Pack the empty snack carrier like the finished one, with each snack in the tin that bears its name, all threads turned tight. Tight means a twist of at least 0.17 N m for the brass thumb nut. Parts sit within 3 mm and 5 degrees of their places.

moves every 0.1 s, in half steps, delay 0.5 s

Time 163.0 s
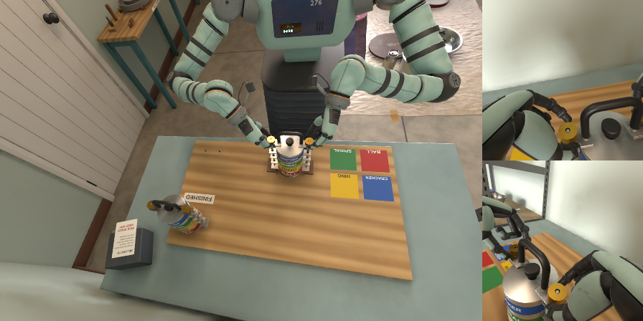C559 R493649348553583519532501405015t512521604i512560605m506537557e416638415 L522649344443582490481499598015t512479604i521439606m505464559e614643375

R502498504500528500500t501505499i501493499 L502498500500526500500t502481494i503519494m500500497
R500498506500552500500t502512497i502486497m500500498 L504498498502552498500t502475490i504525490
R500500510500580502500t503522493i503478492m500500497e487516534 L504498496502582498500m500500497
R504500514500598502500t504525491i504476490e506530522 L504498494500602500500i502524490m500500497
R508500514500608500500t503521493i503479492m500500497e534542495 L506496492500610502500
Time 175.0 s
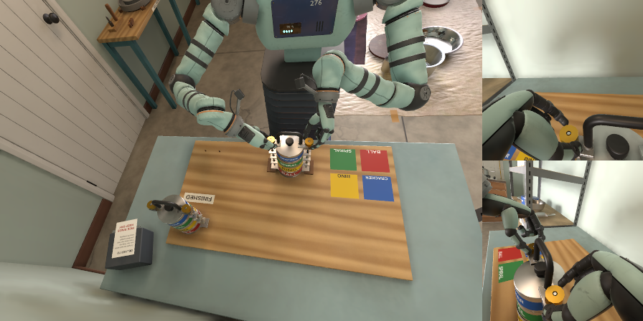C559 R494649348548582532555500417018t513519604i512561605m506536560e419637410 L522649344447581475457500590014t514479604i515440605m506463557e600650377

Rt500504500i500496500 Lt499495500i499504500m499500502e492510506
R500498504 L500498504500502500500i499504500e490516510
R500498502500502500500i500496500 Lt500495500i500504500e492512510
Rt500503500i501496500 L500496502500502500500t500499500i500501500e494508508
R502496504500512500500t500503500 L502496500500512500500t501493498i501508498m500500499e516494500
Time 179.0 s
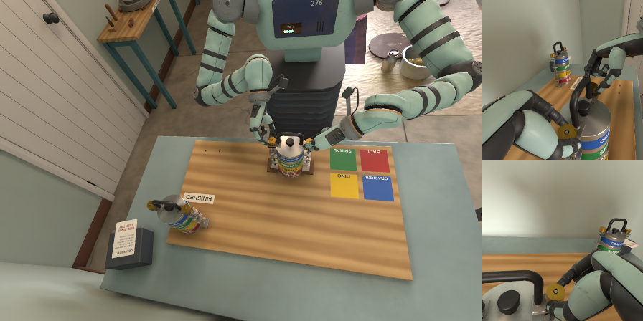C559 R494649349543582461433500426009t512525604i514556605m506536556e435654412 L522649343463582544577500564009t515476604i513445605m505464557e620632371

R500492490498402496500t500497500m500500502e509470456 L498496506498400502500
R502492496500432496500m500500503 L498494508498432498500t500503500m500500501
R502492500500472496500t501497500m500500503 L498494506498472498500i501500500m500500502
Ri499500500m500500503 Lt499503500
Lt499503500i501499500m500500502
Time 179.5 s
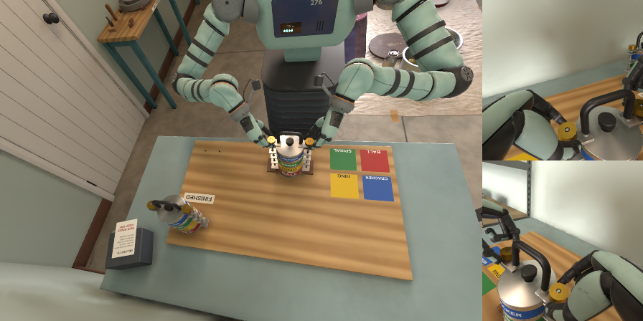C559 R494650349554583511518502402014t512522604i513560605m506537557e418642417 L522649344443582499497499600013t514477604i512440605m505464558e619639375

Ri499501500m500500502 L502498502500500498500m500500502
Lm500500503
Lt499501500
hold
R502498502500500502500t500503500i500496500 L502498504t499496500i499502500e496510510
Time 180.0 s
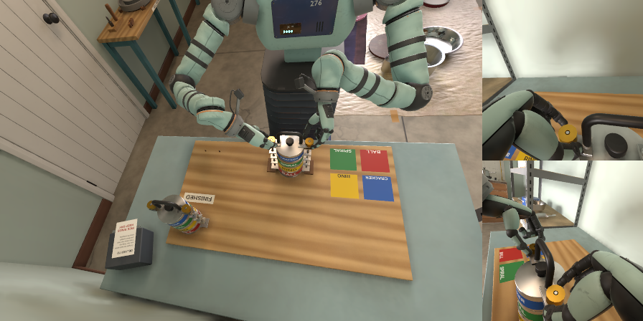C559 R494649348548582532555500417018t512518604i513560605m506536561e419638410 L522649344447581475457500590016t514480604i513440605m505464559e600649376

Rt500504500i500495500 L502498504500502500500i500503500e494514514
R502498502500502500500 Lt500496500i500504500e496512510
Rt500503500i500495500 L502496502500502500500t500496500i500504500e496510508
R500496502500508500500t500503500i500497500 L502496500500508500500i500504500e508502502
R500496504500522500500t500499500i500499500 L502498500498522500500t500499500i500502500e538480491
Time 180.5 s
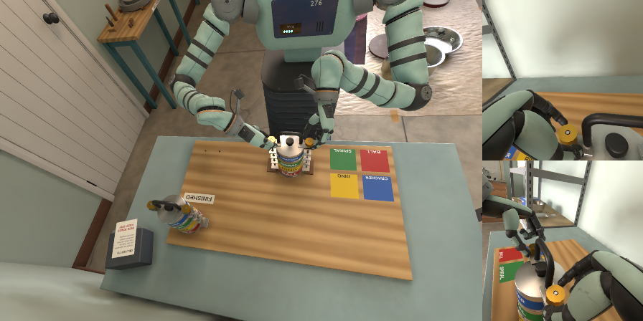C559 R494649348548582532555500416018t512518604i512561605m506536562e419638410 L522649344448582475457500590018t513482604i513439605m505464562e600649376

R500498506500542500500t501509498i502489497m500500499 L502498500500542500500t501493498i501507498m500500499
R500500510500572502500t502519494i503480492m500500497e485516536 L502498496502572500500t501483495i502516495m500500497
R502500514500594502500t503525491i504475489e499528530 L502498496502596500500t502475490i504524490
R504498514498606502500m500500497e526540507 L502496494500608500500t502477491m500500497
R504498512498608500500t503524491i504476490m500500497e560548481 L500496492500610502500t502476490i504524490m500500497
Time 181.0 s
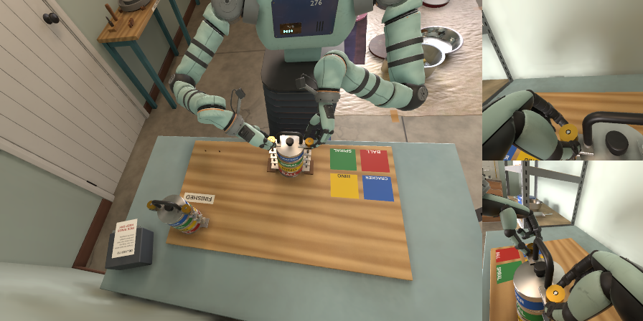C559 R494649348549582529550500414012t513522604i512556606m506536562e419638411 L522649344447582479463500593011t513477604i513443605m505464562e600652379

R506498508498600498500i502475489e587554464 L500496490500600504500
R506496506498580500500t503515495i500482493 L498494492500578504500t502484495i502516495m500500499
R504494504498542502500t501504499i501496499m500500501 L498492496500540504500t500497499i497504499m500500501
R502496502500498502500t500499500i503500500m500500502e506506502 L500494502500496502500t500501500i498500500m500500502
R500500502502442502500t500499500i502501500e438474525 L502496508500442498500t500502500i499499500e522512520
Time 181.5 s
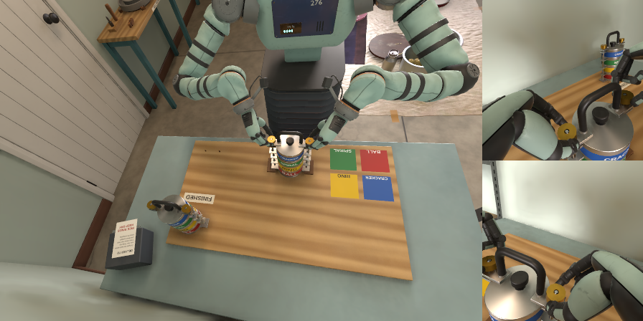C559 R494649349554583485473501404008t512524603i516554605m506536559e419643417 L522650344450583524541499591007t513474604i513445604m505464559e621637376

R498500498502400502500t500498500i502501500 L504498514500404498500t500502500i499498500e519526526
R496496494500386500500t500497500i501502500 L500498516500388500500t500502500i499498500e488540516
R496494490500386498500i501501500 L498498512500386502500i499498499e444550499
R496492488500394496500e486460476 L500496508498392502500e408556492
R498492490500404496500t501500501i497501500m499500504e513474456 L500496506498402500500t500499501i499499500m500500503e378566498
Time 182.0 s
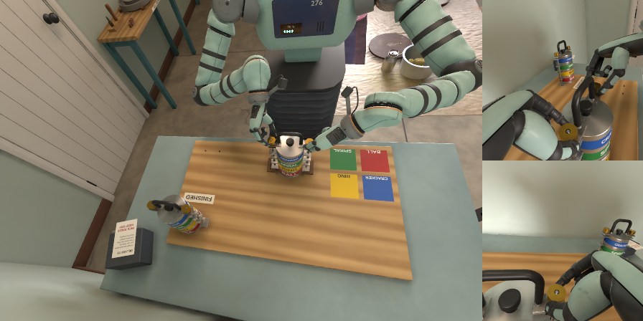C559 R494649349546582467441501420011t512523604i515556605m506536558e434653412 L523649343460582540570499571010t513476604i514444605m505464559e621631372

R502492496498436496500t501504501i496497500e517484464 L498494506498436498500t500498500i500501500
R502494500t501504501 Lt501490498i501509499m500500501e452530511
Rt501502500 Lt502481494i503519495m500500498e484516510
R504496504500502500500t501506498i501495498m500500499 L502498504498502498500t502477491i503522492m500500497e496510508
R502496504500516500500t501515495i502486495m500500497 L502496500498516500500t502480492i503520493m500500497e524490498
